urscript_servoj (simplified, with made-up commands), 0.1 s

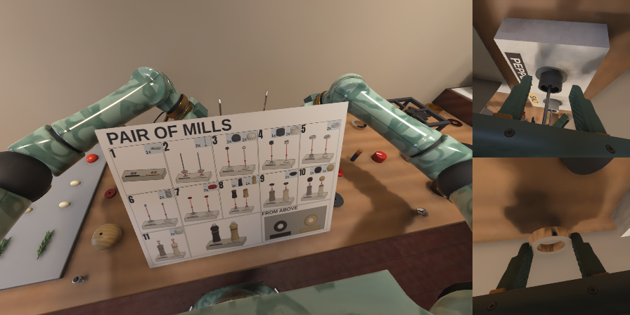R joints 58 53 -44 97 79 -79 40, 624 -318 45, 58 17 -80, -27 96 1, 51. L joints 82 22 -70 81 120 -85 -18, 547 -10 71, -5 -60 -80, 100 -9 0, 50. Torso joints 282. Base. Head -9 51. Camera 165 -13 432, 62 -10 -77, -16 -99 0
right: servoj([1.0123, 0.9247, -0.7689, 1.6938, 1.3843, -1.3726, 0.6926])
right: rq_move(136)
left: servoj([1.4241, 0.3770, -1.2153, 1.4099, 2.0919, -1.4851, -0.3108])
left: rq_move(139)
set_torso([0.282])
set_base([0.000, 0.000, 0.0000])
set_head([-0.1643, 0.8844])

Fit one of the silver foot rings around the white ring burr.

right: servoj([1.0549, 0.9443, -0.7615, 1.7300, 1.4685, -1.4282, 0.6760])
right: rq_move(159)
left: servoj([1.4506, 0.4256, -1.2082, 1.4587, 2.1059, -1.4912, -0.2520])
left: rq_move(71)
set_head([-0.1627, 0.8842])
